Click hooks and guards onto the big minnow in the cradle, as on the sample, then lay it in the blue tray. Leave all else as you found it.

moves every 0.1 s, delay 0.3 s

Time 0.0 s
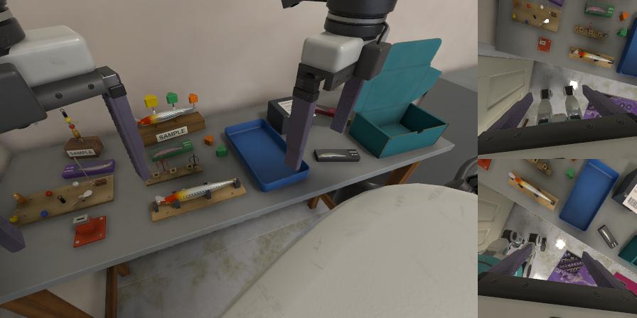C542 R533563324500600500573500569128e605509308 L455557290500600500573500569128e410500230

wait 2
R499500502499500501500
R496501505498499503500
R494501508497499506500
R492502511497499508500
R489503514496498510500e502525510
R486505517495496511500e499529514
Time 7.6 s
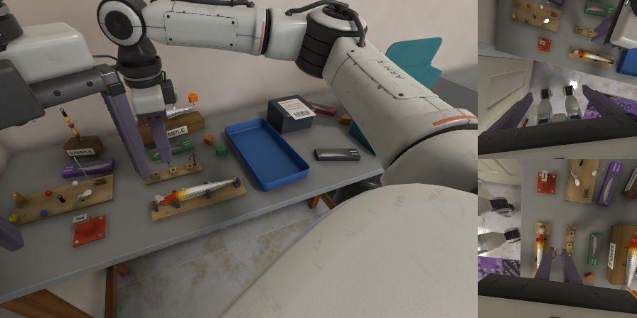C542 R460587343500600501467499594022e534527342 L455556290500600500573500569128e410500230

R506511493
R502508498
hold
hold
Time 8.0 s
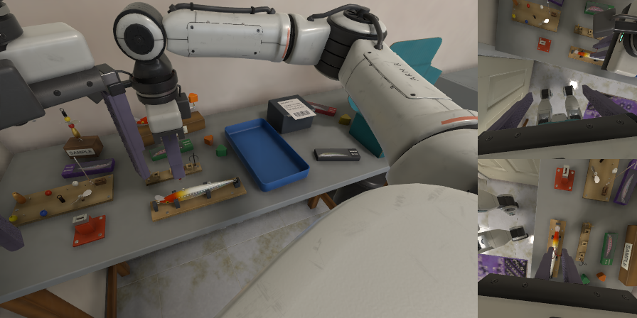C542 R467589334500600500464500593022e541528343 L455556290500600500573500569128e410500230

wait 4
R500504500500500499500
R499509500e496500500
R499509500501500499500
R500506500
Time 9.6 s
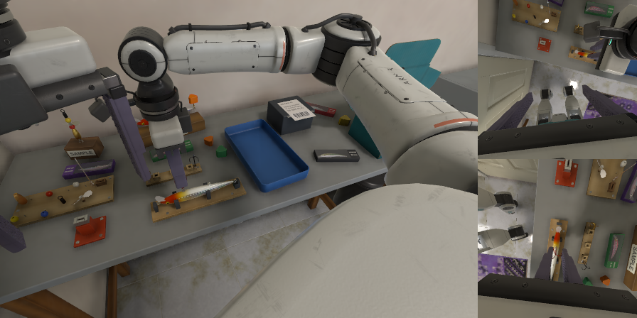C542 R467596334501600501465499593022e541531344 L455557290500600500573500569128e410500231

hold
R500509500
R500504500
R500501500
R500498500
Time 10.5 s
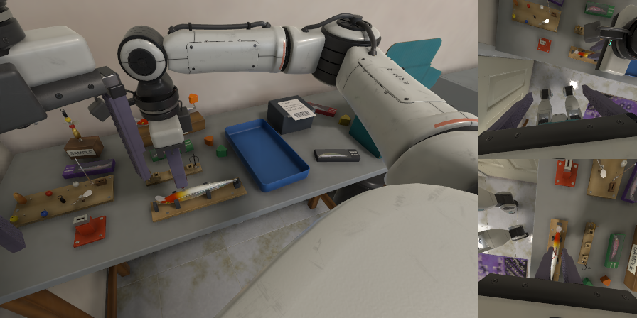C542 R467595334501600501465500594022e541531343 L455557290500600500573500569128e410500230

R500501500500500500517
R500503500
hold
hold
hold
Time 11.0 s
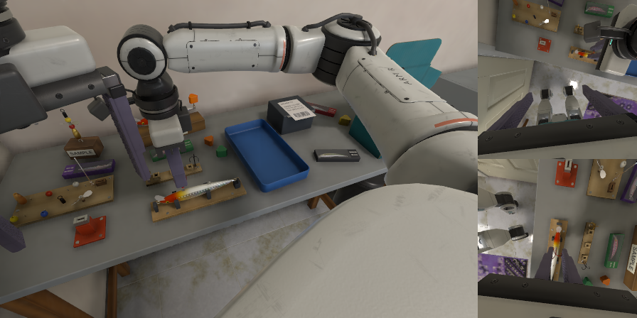C542 R467595334501600501465500594022e541531343 L455557290500600500573500569128e410500230

hold
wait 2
R500491500500500500496
R499481501
R491475506500499500500
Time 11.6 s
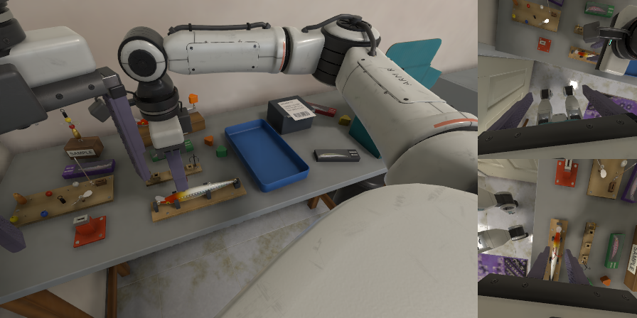C542 R467596334501600501465500594039e541531343 L455557290500600500573500569128e410500230

R480476512499498500500e482487496
R470488517499496500500
R463502521500495500500
R461513522500495501500
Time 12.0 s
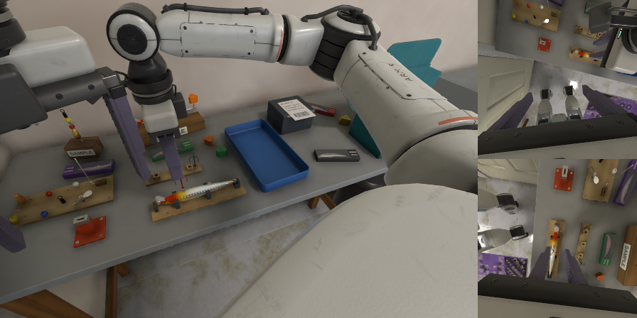C542 R464587336501600500464500593035e539529343 L455557290500600500573500569128e410500230

R463518521501495501500
R469520518501496501500
R476520514501497501500
R486518509501498501500
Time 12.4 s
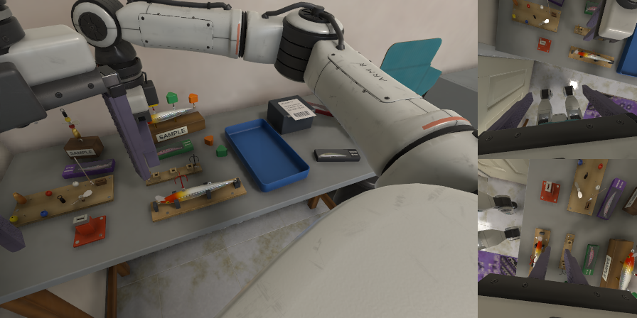C542 R451587343501600499458501591035e525528340 L455557290500600500573500569128e410500230

R494514504
R498508501
R499503500
hold
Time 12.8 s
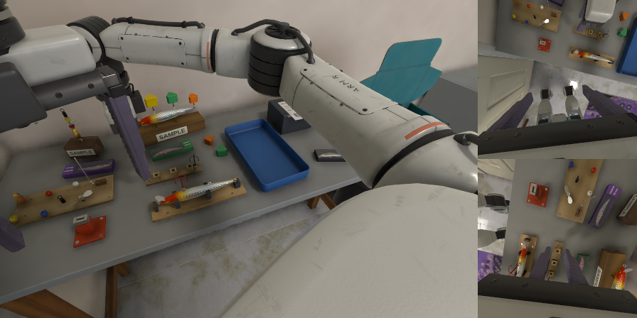C542 R441596349501600500454501589035e514532337 L455557290500600500573500569128e410500230

hold
hold
R500507501500499500500e501499500
R500513501
R500517500
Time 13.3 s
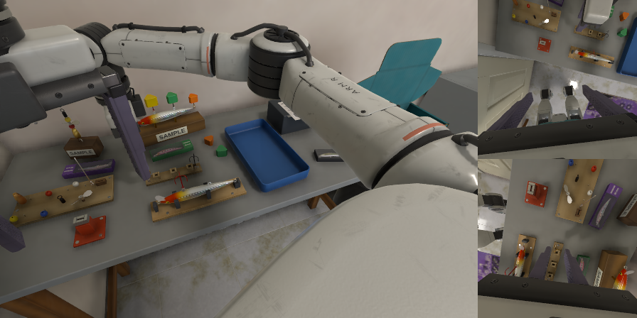C542 R440597350500600500454500589035e514533337 L455557290500600500573500569128e410500230

R499519500
R500517500
R500511500
R500506500
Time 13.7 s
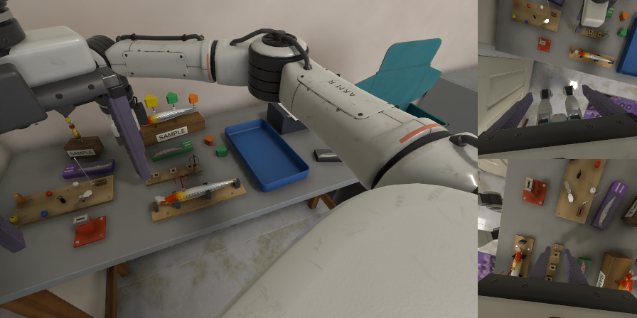C542 R440603350500600500453500588035e514534337 L455557290500600500573500569128e410500230

hold
hold
hold
R500500500500500500465
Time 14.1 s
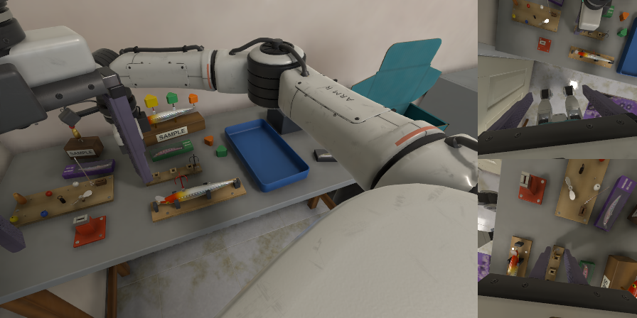C542 R440608350500600500453500588035e514537337 L455557290500600500573500569128e410500230

hold
hold
hold
hold
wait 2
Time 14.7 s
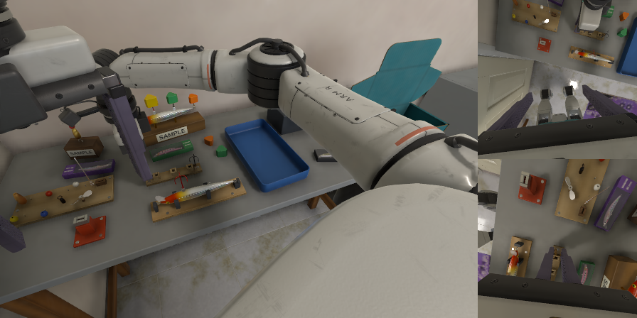C542 R440608350500600500453500588018e514537337 L455557290500600500573500569128e410500230

hold
R501490500
R504481500
R516476499500501500500
R531478497500502500500
R541479497499503500500
R545482497499503499500e545489510
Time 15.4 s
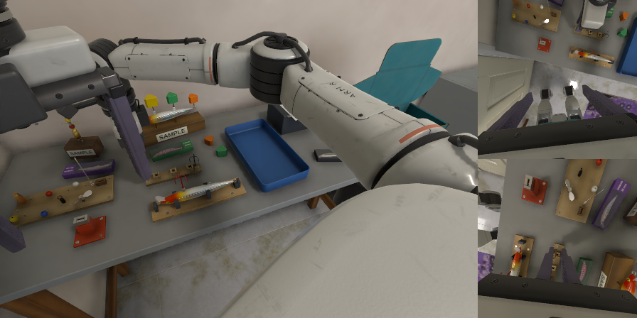C542 R441602350500600500453500588018e515535337 L455557290500600500573500569128e410500230

R546484496499503499500
R547486496499503499500
R547492496499503499500
R548501496499503499500
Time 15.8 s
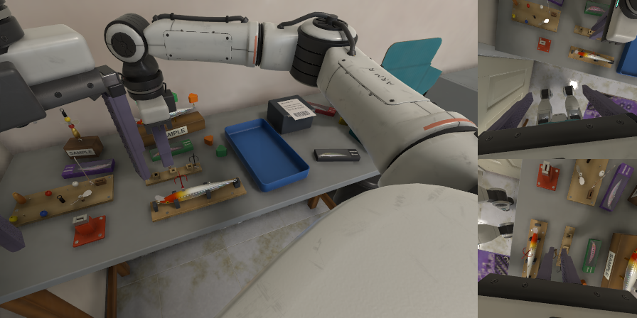C542 R456594349499600501456499590018e532531342 L455557290500600500573500569128e410500230

R548507496499502499500
R546509497499502500500
R540509497500503500500
R532509497e532501492
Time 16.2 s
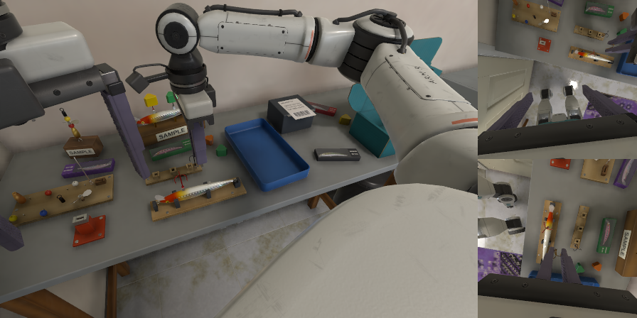C542 R480591347500600500461500592018e552530343 L455556290500600500573500569128e410500230

R520510498499501499500e517501495
R509511499
R503508500
hold
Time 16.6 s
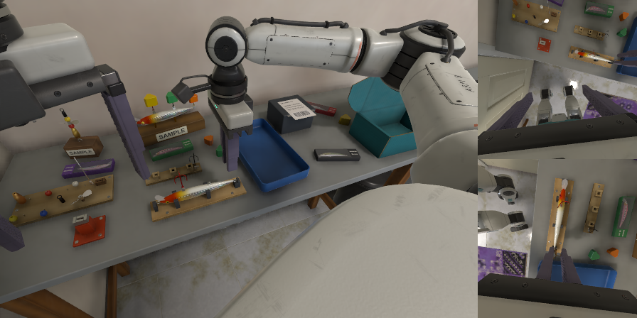C542 R495595345499600500464499593018e570533340 L455557290500600500573500569128e410500230

hold
hold
hold
hold
hold
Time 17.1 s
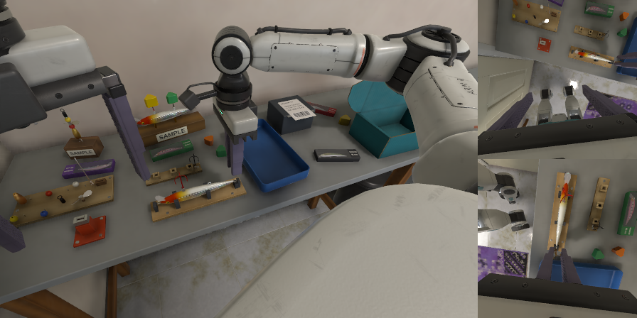C542 R497598345500600499464500593018e572534340 L455557290500600500573500569128e410500230

R500505500501501499500
R500509501
R500509501
R500506500501500500500
R500506499502500501500
R500507499503500501500
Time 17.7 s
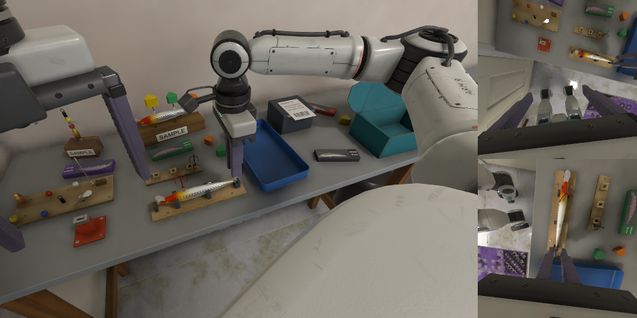C542 R497600345501600500465500594018e571534340 L455557290500600500573500569128e410500230

R501507500
R501510500
R501513500
R501514500
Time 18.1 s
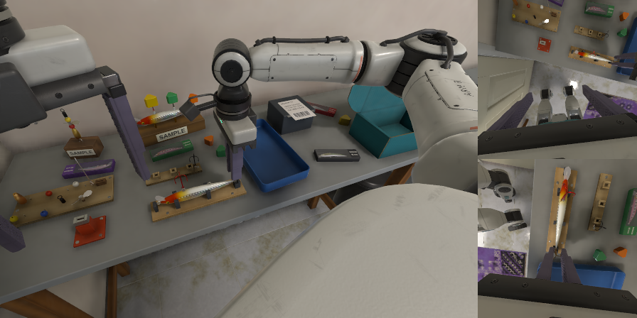C542 R497602345500600503465497594018e572535340 L455557290500600500573500569128e410500230

hold
hold
R501509500
R501504500
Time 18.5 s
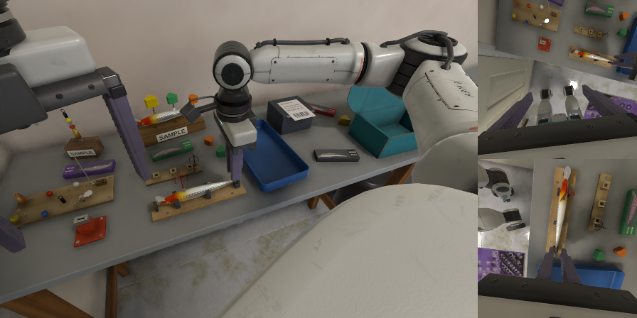C542 R497603346499600504465496593018e572536340 L455557290500600500573500569128e410500231

R501501500
R501498500
R501497500
hold
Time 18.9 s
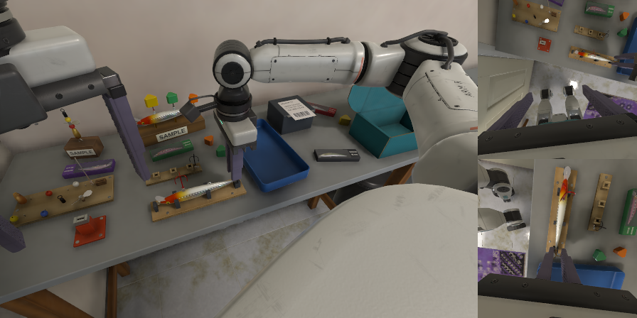C542 R497602345500600504465496593018e572535340 L455557290500600500573500569128e410500231

hold
hold
R499501500500500501519
R499503500
R500503500500500500500
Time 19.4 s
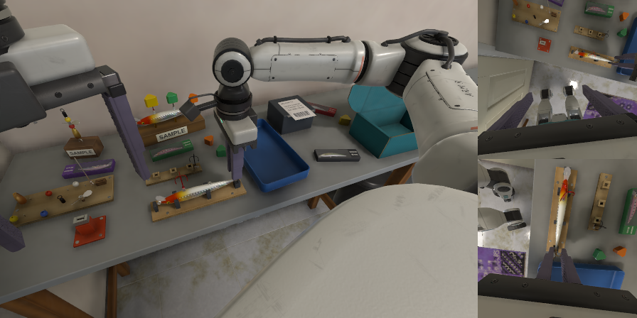C542 R497602345500600504465497594018e572535340 L455557290500600500573500569128e410500230

hold
R500500500
hold
hold
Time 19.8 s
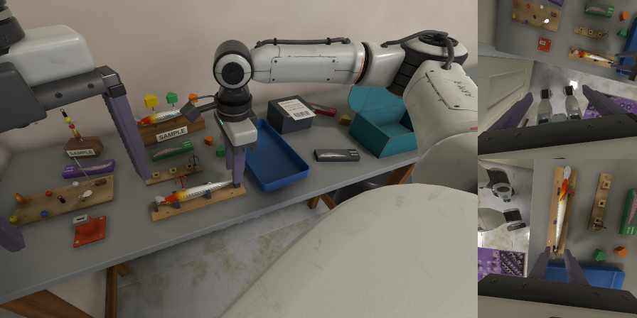C542 R497602345500600504465496593037e572536340 L455557290500600500573500569128e410500230

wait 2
R500491500
R499481501
R492472505499502500500
R483470510499504500500
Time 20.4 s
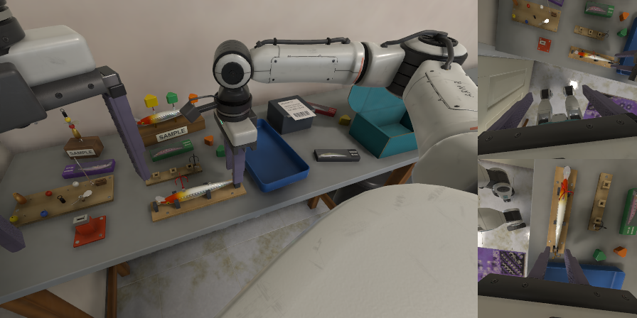C542 R497602345500600504465496593037e572535340 L455557290500600500573500569128e410500230

R472479517499506500500e470488507
R463491522499507500500e460491508
R460501524499507500500e458494506
R461506523499507500500e459499504
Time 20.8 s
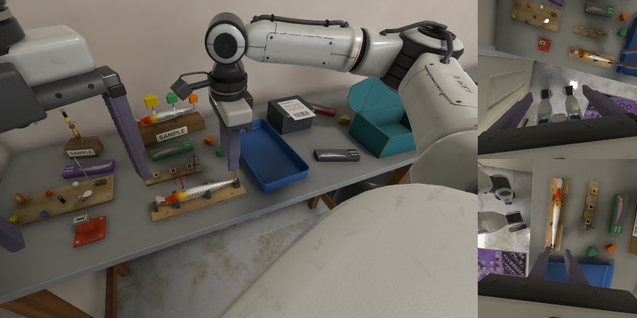C542 R493592348500600503467497595037e568532341 L455557290500600500573500569128e410500230

R467510520499507500500e464503502
R474513516500506500500
R485515510
R493513505501502501500
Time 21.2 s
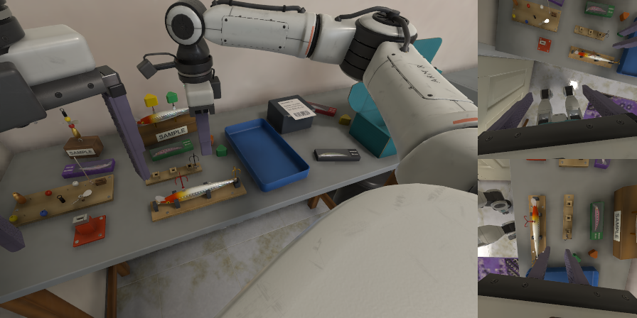C542 R477590357500600500478500597037e550530343 L455557290500600500573500569128e410500230

R498508502
hold
R500500500
hold
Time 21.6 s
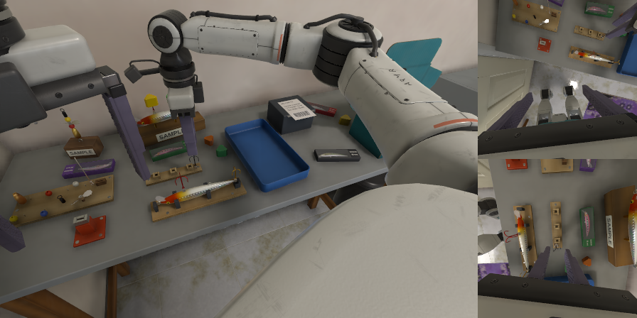C542 R470596362501600500484501599037e542532344 L455557290500600500573500569128e410500230

hold
R500507500
R500514499500501500500
R500518499
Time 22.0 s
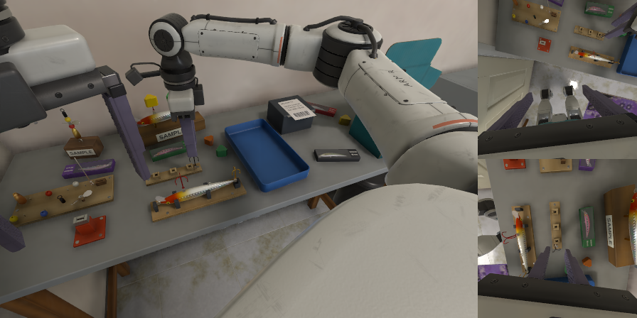C542 R469596362500600500484500599037e542532344 L455557290500600500573500569128e410500230

R500518500500501500500
R500515500
R500512500
R500506500
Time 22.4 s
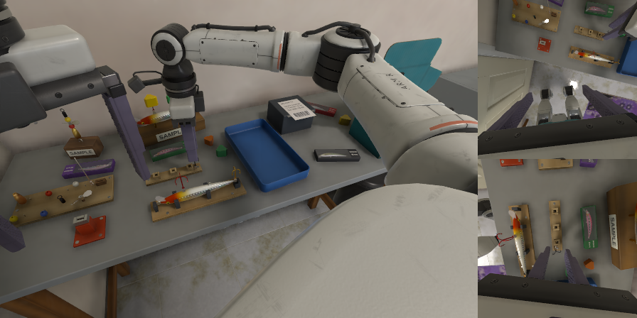C542 R469601362500600500485500599037e542534344 L455557290500600500573500569128e410500230

R500502500
hold
hold
R500500500500500500463
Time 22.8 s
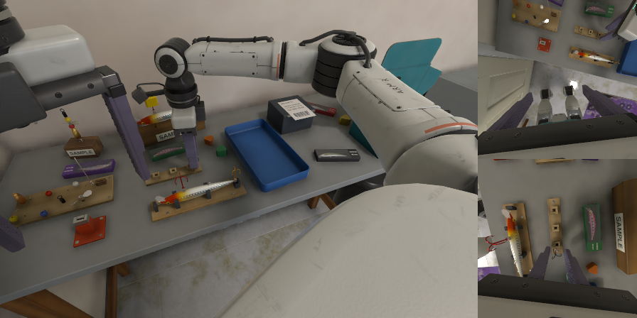C542 R469606362500600500485500599037e542537344 L455557290500600500573500569128e410500230

hold
hold
hold
hold
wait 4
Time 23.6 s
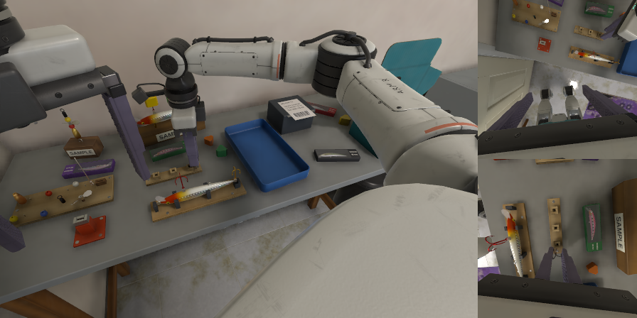C542 R469606362500600500485500599021e542537344 L455557290500600500573500569128e410500230

hold
R500491500
R502481498500499500500
R507473487500496500500e509487500
R514471475500492500500e517487500
R518475467500490500500e522489499
R520482464499490500500e523491498
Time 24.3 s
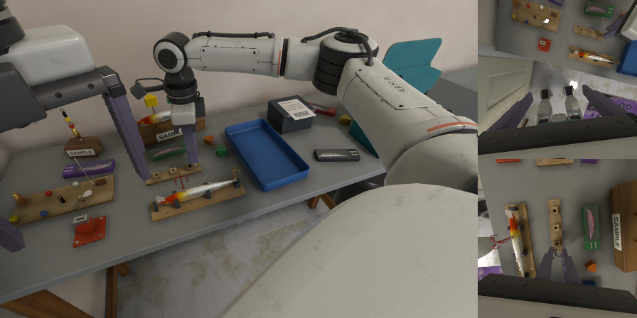C542 R470603361500600500485500599020e543535344 L455557290500600500573500569128e410500230

R520489466499491499500e520495498
R517496471499493499500
R510503481499495499500
R505509491
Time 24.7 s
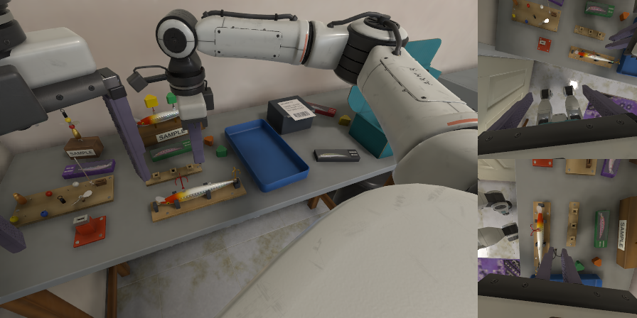C542 R476592349499600501472499596020e552530343 L455557290500600500573500569128e410500230

R501507497499499500500
R500503499
hold
hold
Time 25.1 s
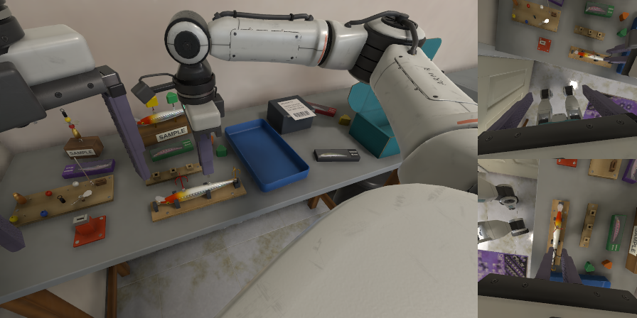C542 R482592340500600500465500594020e556531343 L455557290500600500573500569128e410500230

R500500500
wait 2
R501505499504499500500
R501509498507498500500
R500508498
R499506499
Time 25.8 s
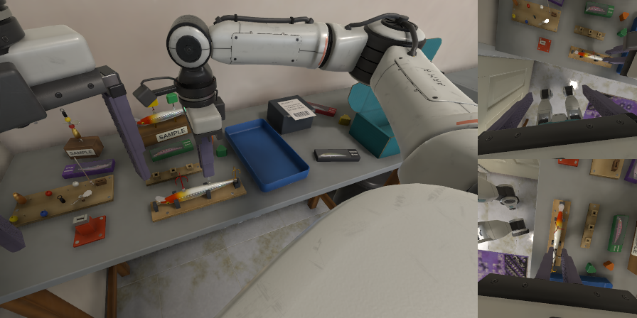C542 R482593340500600500464500593020e557531343 L455557290500600500573500569128e410500230

R499506501497500499500
R500506501496500499500
R500508501497500499500
R500511500
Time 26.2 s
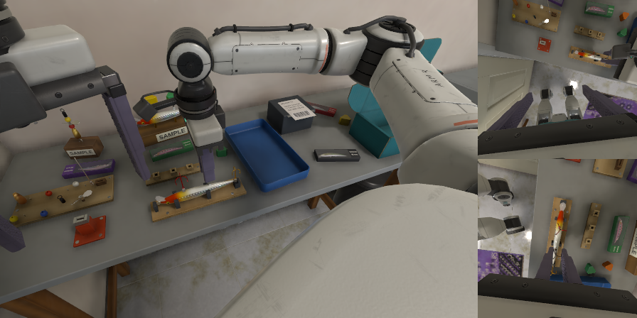C542 R482596339500600506463494593020e556532343 L455557290500600500573500569128e410500230

R500513500
R501515500
R501515500
hold
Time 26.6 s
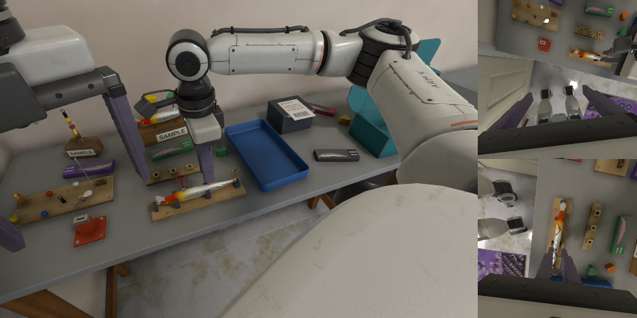C542 R481597340501600502463498593020e555533344 L455557290500600500573500569128e410500231

R502514501
hold
R502513501
R502509501
R502504501
R502501501
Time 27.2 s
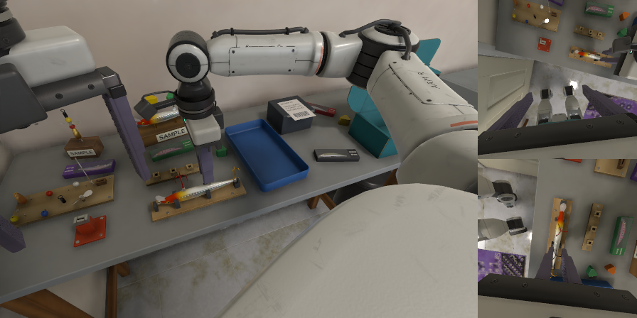C542 R481598340500600502463498593020e555533344 L455557290500600500573500569128e410500231

R502498501
R502497501
hold
hold
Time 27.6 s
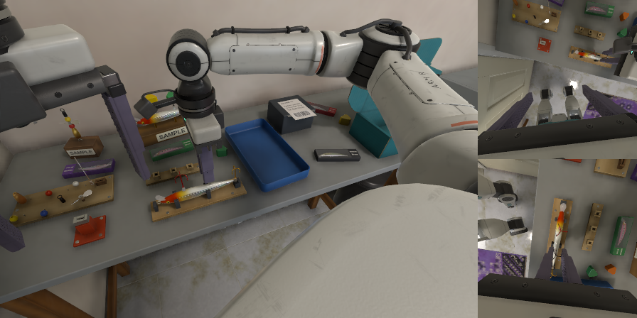C542 R481597339501600501463499593020e556533343 L455557290500600500573500569128e410500230

hold
R501501501501500499520
R500503501
hold
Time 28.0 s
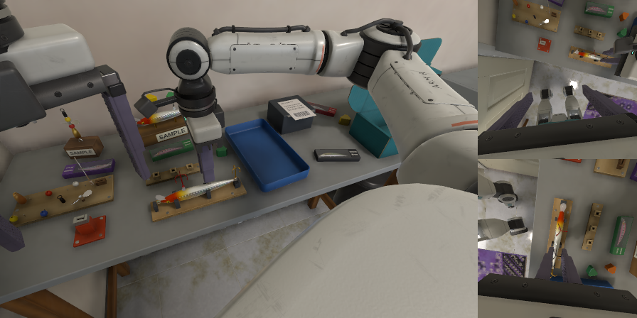C542 R482597339501600501463499593020e556533343 L455556290500600500573500569128e410500230

R500503501500500500500
hold
hold
hold
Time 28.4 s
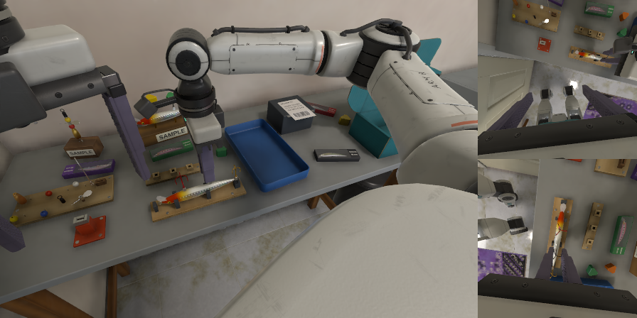C542 R482597339501600502462499593028e556533343 L455557290500600500573500569128e410500230

hold
hold
R500488500
R500476501
R499470509500504500500
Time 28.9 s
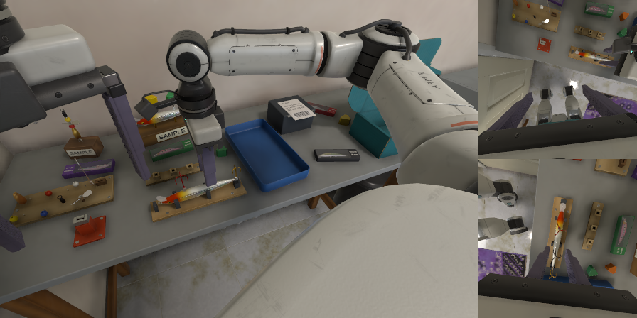C542 R482598339501600502463499593040e556533343 L455557290500600500573500569128e410500230

R498472519500509500500e497487499
R497485529500514500500
R496499535500518500500
R496508537500519501500
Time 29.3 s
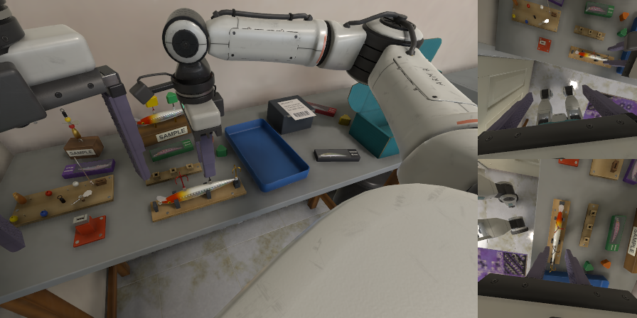C542 R481589341501600502465499593040e555530343 L455557290500600500573500569128e410500230

R496511537500519501500
R497512537500519501500
R496513537500519500500
R496515536501519500500
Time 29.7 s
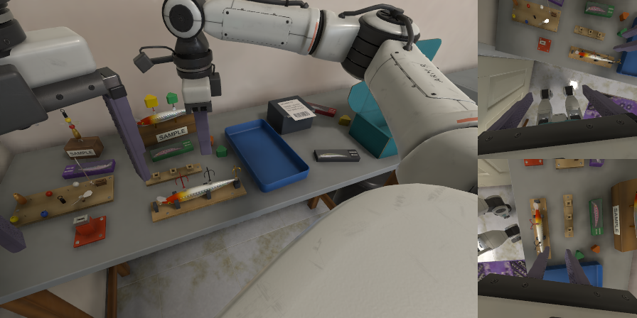C542 R480587355501600501488499599040e553529343 L455557290500600500573500569128e410500230

R496515536501519501500
R497516535501520501500e482503501
R496516535501519500500
R496516534501518500500
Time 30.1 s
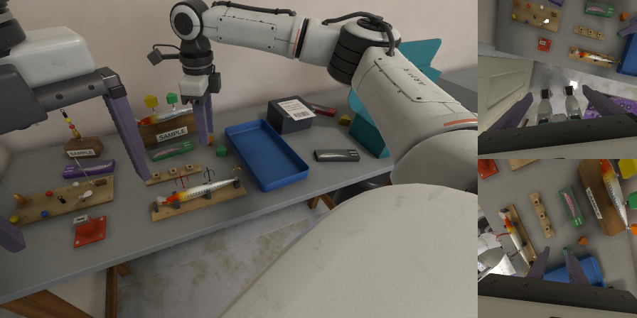C542 R478593371501600500517500598040e548532344 L455557290500600500573500569128e410500230

R497518530500517501500
R497517520501513501500
R498515510501507500500
R499508504501503500500
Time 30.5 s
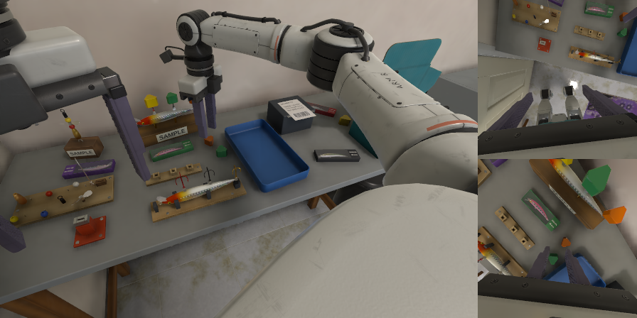C542 R477599384501600500542500591040e538534343 L455557290500600500573500569128e410500230

R500503501
hold
hold
hold
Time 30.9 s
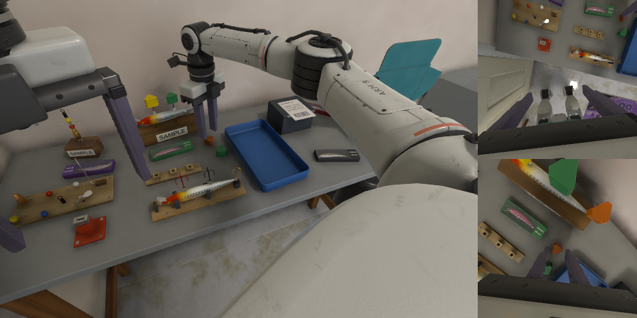C542 R476606392500600500556500583040e533537343 L455557290500600500573500569128e410500230

R501509500
R501517501
R501520501
R500516500
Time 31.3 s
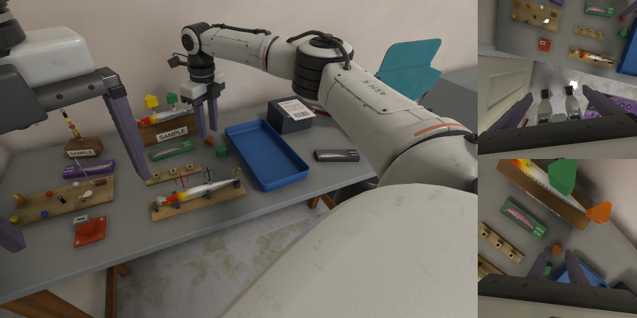C542 R476606392500600500556500583040e533537343 L455557290500600500573500569128e410500230

R500509500
hold
hold
hold
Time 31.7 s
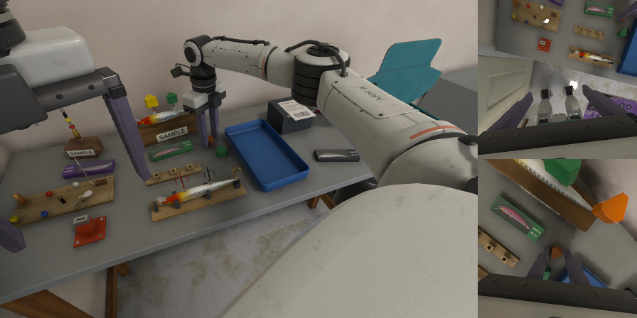C542 R477613392500600500556500583040e533541343 L455557290500600500573500569128e410500230

R500500500500500500460
hold
hold
hold
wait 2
